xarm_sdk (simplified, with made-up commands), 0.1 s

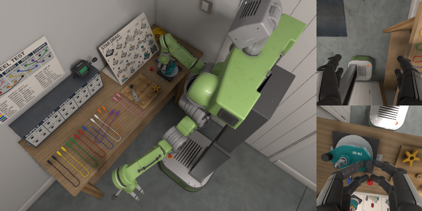R 481 -157 82, 0 0 -100, -19 98 0, 20, tips 18 -18 146, 18 18 147, -18 9 144, -18 -9 144. L 151 567 152, 1 -1 -100, 100 0 1, 126, tips 18 74 147, 18 -74 147, -18 -74 147, -18 74 147. Base. Camera -26 639 1309, 26 -39 -88, -79 -62 4
right.set_servo_cartesian([480.8, -156.7, 82.1, 180.0, 0.0, -168.8])
right.set_gripper_position(136)
right.move_thumb(17.9, -18.2, 146.5)
right.move_index(18.4, 17.9, 146.6)
right.move_middle(-18.4, 9.3, 143.6)
right.move_ring(-18.4, -9.2, 143.7)
left.set_servo_cartesian([150.6, 566.8, 151.8, 179.6, 0.3, 90.1])
left.set_gripper_position(850)
left.move_thumb(18.4, 74.0, 146.6)
left.move_index(18.4, -74.1, 146.5)
left.move_middle(-18.4, -74.1, 146.5)
left.move_ring(-18.4, 74.1, 146.5)
base.move(0.0, 0.0, 0.0)

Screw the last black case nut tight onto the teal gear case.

right.set_servo_cartesian([476.1, -148.2, 82.9, 180.0, 0.4, -138.4])
right.set_gripper_position(148)
right.move_thumb(17.9, -18.4, 146.5)
right.move_index(18.4, 18.5, 146.6)
right.move_middle(-18.4, 14.8, 145.1)
right.move_ring(-18.4, -14.6, 145.2)
left.set_servo_cartesian([150.6, 567.0, 151.7, 179.6, 0.3, 90.1])
